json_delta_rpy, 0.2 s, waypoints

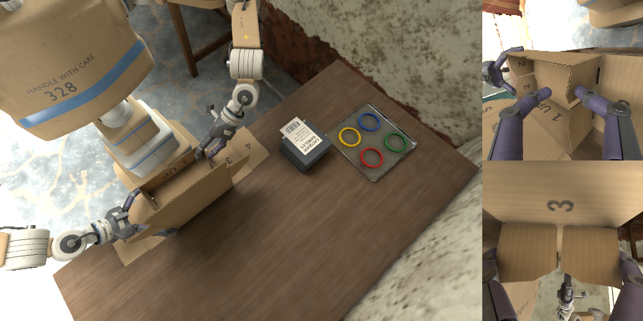R 445 -95 861, 8 79 -61, -100 10 0, 126, tips 0 -89 136, 0 78 142. L 439 108 897, -7 -70 -71, 6 71 -70, 32, tips 0 25 147, 0 -23 146. Base. Camera 733 3 1585, -28 23 -93, 70 71 -3

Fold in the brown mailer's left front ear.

{"right": {"position": {"x": -0.8, "y": 1.6, "z": -0.1}, "rotation": {"roll": 0.1, "pitch": 0.1, "yaw": 1.2}, "thumb": {"thumb_x": 0.0, "thumb_y": 13.8, "thumb_z": 6.5}, "index": {"index_x": 0.0, "index_y": -20.3, "index_z": 6.3}}, "left": {"position": {"x": -30.3, "y": -41.5, "z": 0.0}, "rotation": {"roll": 0.6, "pitch": -2.6, "yaw": -0.8}, "grip": 0.23, "thumb": {"thumb_x": 0.0, "thumb_y": -1.8, "thumb_z": -0.2}, "index": {"index_x": 0.0, "index_y": 0.7, "index_z": 0.2}}}
